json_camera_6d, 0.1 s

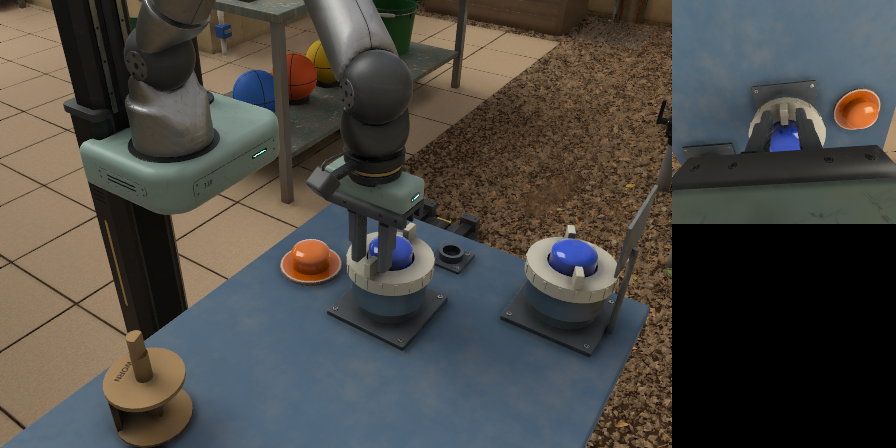R 45 40 802, 1 83 56, -80 -33 50, 28. Camera 606, -1 -83 -56
{"arm": {"position": [0.045, 0.040, 0.802], "rotation": [-0.602, 0.452, -0.659, -0.799, -0.331, 0.502], "gripper": 0.028}}

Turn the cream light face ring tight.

{"arm": {"position": [0.056, 0.032, 0.791], "rotation": [-0.362, 0.532, -0.765, -0.932, -0.199, 0.303], "gripper": 0.028}}
